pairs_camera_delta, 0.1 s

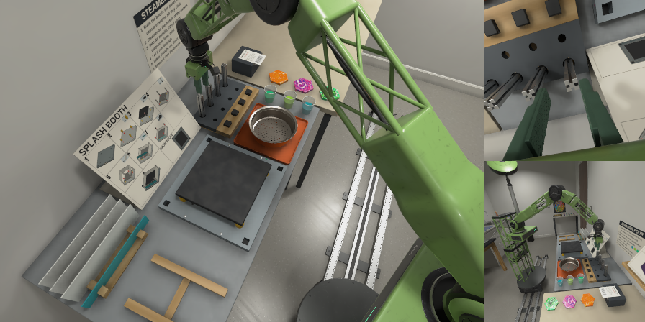R -153 -282 1078, -2 54 84, -44 75 -49, 38. Base. Camera 938, 2 -53 -84

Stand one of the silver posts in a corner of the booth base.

position x=+0 y=+0 z=-1 | base forward=+6 left=-18 turn_left=+1.3
